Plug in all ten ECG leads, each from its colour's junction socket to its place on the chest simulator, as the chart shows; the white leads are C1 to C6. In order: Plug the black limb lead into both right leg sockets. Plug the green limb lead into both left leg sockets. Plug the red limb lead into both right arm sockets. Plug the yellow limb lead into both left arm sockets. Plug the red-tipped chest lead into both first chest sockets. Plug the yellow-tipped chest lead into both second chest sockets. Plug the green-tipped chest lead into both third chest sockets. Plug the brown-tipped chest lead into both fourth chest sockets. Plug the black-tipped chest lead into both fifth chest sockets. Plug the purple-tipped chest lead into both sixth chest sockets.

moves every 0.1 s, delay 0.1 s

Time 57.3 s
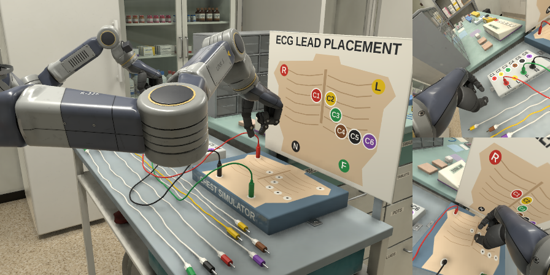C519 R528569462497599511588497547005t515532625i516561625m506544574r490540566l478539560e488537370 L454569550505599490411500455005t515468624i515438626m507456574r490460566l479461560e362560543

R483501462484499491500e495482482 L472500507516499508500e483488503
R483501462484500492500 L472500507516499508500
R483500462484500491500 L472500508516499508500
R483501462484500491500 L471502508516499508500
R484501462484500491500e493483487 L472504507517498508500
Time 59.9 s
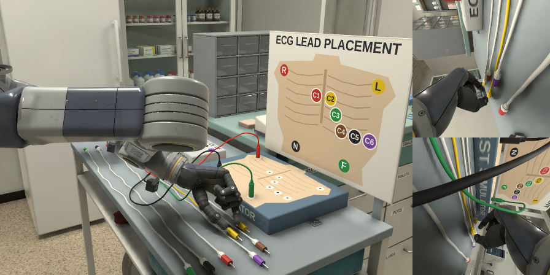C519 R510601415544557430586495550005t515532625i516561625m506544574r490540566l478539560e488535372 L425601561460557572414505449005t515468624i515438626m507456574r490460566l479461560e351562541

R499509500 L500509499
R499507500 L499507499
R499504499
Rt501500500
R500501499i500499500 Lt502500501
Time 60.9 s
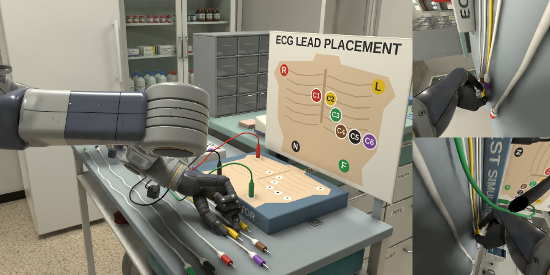C519 R510605415543557430587495549003t513534624i516559626m506543574r490540566l478539560e488538374 L425605561461557572414505449002t513466625i516440626m507456574r490460566l479461560e351564541

Rt502502499 Lt502497499i501505499
Rt502507498i501493497m500500499r500500499l501501499 Lt502493498i501509497m500500499r500500499l500499499
Rt503512497i502488496m500500497r500500497l501501497 Lt502489496i502512495m500500497r500500497l500500497
Ll501500497
Rm500500497r500500497l501500497 Lt502488496i502513496m500500497r500500497l501500497
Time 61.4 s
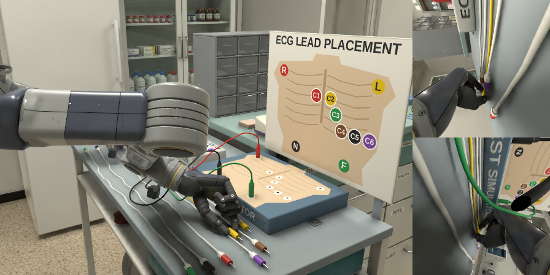C519 R510605415543557430587495549000t513535624i516557626m506544572r490540564l479540558e488538374 L425605561461557572414505449000t514464624i516442626m507456572r490460564l479461558e351564541

Rm500500497r500500497 Lm500500497r500500497l501499497
Rm500500497r500500497l500500498 Lm500500497
Lm500500497r500500497l500500498
Rm500500497r500500497l500500498 Lm500500497l500500498
Lm500500497r500499497l500500498
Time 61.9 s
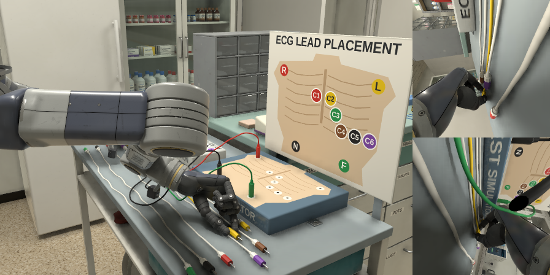C519 R510605415543557430587495549000t513536624i516557626m506544568r490540560l479540555e488538374 L425605561461557572414505449000t514464624i516442626m507456568r490460560l479460554e351564541

Rm500500497r500501497l500501498
R499495500501500500500 L499495498m500500497r500499498l500499498
R497487501502500501500i501489496m500500497l500501498 L500486496498500499500
R489480498505500503500t502510497i501490497m500501498r499501499l500501499 L492479490494501497500t502490497i502511496m500499498r500499499
R477478491510500505500t502507498i501493498r499502500 L479477483489502495500t501493498i501508497m500499500r499498500l500499500e472492497
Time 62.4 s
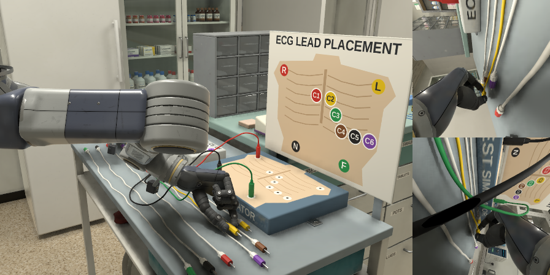C519 R509601416542559431587495549000t514535625i516557626m507544564r490541557l478541552e488536373 L425601560462560571414505449000t514464624i516442626m507456564r490459557l478459551e351564541

R468481485514501506500t501506498i501494498m500500502r500501501l500500501 L468480477485502494500t501494499i501507498m500500502r500499501l500500501e459494492
R463487481516502507500r500500502l501499502e491497464 L463486474483503494500t501493498m500501503r500500502l500500502e450497485
R462490480515501508500t501508498i501493498e488500462 L462489474483503494500t501491498i501508498e446499478
R462491480515501508500t501509498i501492498e485502460 L462489475483502493500t502490497i502509497e445498470
R463487482515501508500t501510497i501490497m500500499r500501499l500501499 L466482475483502494500i502511496m500500499r500499499l501500499
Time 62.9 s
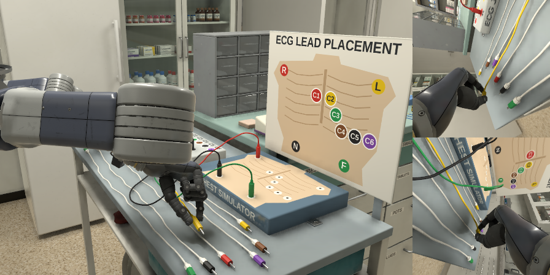C519 R491594408533580450588493547000t514535624i516557626m507544565r490541559l479540553e484533355 L407594546473581551412501453000t514464625i516442626m507456566r490458559l478459553e327561534

R465479485515501508500t502510497i502489496r500501498 L473472476484503494500t502489497i502512496m500499498r500499498
R473468492514502507500t502511497i502488496m500501498e479479469 L487462482486502495500t502488496i502512496l500499498
R485459501512501507500r500501498l500501499e479466477 L503454490487502496500m500499498r499499498
R502457510511501507500e479475479 L520457499487502496500t501488496
R517460516511501506500m500500499e483487483 L535465506488502495500
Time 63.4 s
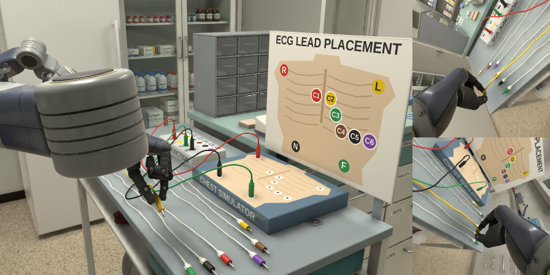C519 R476578405520594473590493543000t514535625i516557626m507545564r490543556l478542552e472526336 L401575536484595529410498457000t514464625i517443626m507455564r490457556l478458551e313555527

R531469518511501506500e489499488 L544475512488502495500
R541480518511500506500 L548485516488502496500t502492498i501509497
R545489517512500505500e503526498 L549491517489502496500i500508497m500501501r500501501l501501501e540494520
R547493516512501505500e507528504 L549493518489502495500i501509497e539496515
R547495516512501505500e507522507 L549494518489501495500t501489497i501510497e539499512
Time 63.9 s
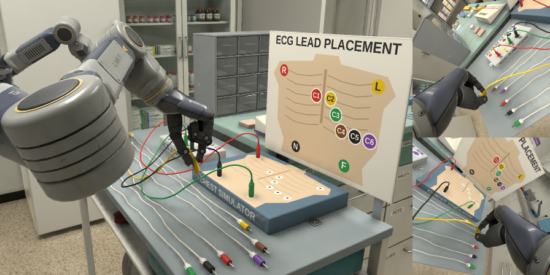C519 R496566416509599493591495541000t514535625i516557626m507545563r490543556l478542551e468529330 L426565543493600506408496462001t514465625i516443626m507455564r490457557l478459551e334547541

R547496516511501505500 L549495518490501495500t501488496i501511496m500500499r500500499e540499510
R547496516511501505500 L549495519490502494500t501488496i501512496r500499499l500499499e541499507
R547495517512501505500 L549494519489502494500t502488496i502512496
R547496517512501505500 L549495519489501495500
R547497516511501504500e514511521 L549496519490501495500
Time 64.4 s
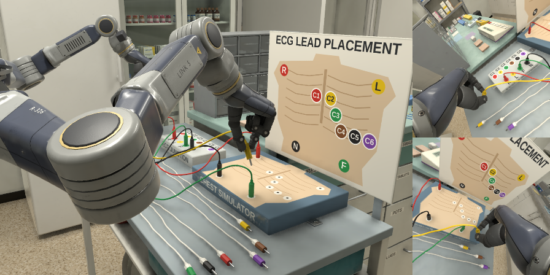C519 R522563426497599515592497538000t514535625i516556626m507545563r490543556l478542551e473538336 L454562553501599484406496466000t514464625i516443626m507455563r490457556l478458551e357546546

R547496516511501504500e514507523 L549497515490502495500
R546496517511501505500e514507526 L549498509489502495500
R546499518511501505500e515507531 L540504492489501495500
R546502518511501505500e515506535 L524512471490501494500
R542511516511501505500e512511535 L507518458490501495500
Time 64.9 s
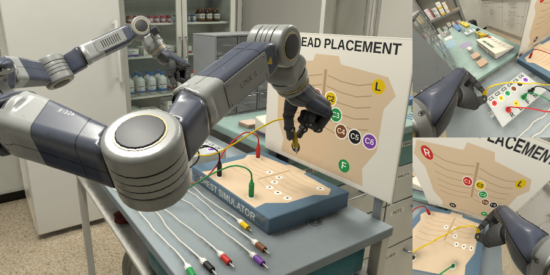C519 R548561436487593535593499536001t514535625i516556626m507545563r490543556l478542551e481542350 L480563554508593463405497470000t514464624i516443626m507455563r490457556l478458551e381544543

R537523514512501504500e510515533 L496519453489502495500t501492498i501509497
R527535511511501504500 L492526459489502495500t501493498i501508497m500500501r500500501l501501501
R516543507509501504500 L492534468490502496500i501507498m500500502r500501502l501501502
R507540504506501503500 L493535480493501497500t501492498i501508498e488531491
R502531502 L495529491t501493498i501506498m500500502r500501502l500500502e492520493
